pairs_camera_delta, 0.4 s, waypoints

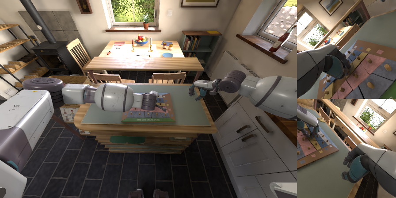R 331 -21 708, -1 62 78, -42 -71 56, 26, tips 21 35 153, 33 81 154, 9 82 155. L 29 34 778, -10 49 86, -27 82 -50, 0, tips 22 -48 153, 34 -68 155, 9 -69 155. Base. Head 0 49. Camera 663, 0 -66 -75

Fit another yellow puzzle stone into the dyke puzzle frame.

R: position x=-1 y=-1 z=-1 grip=+1 thumb thumb_x=+0 thumb_y=+0 thumb_z=+0 middle middle_x=+0 middle_y=+0 middle_z=+0 | L: position x=-2 y=+1 z=+10 rotation rx=-7.4 ry=+3.8 rz=-3.3 grip=-1 thumb thumb_x=+0 thumb_y=-6 thumb_z=-2 index index_x=-1 index_y=+3 index_z=-1 middle middle_x=+0 middle_y=+4 middle_z=-2 | base forward=+0 left=+1 turn_left=+0.0 | head pan=+0.0 tilt=-0.1
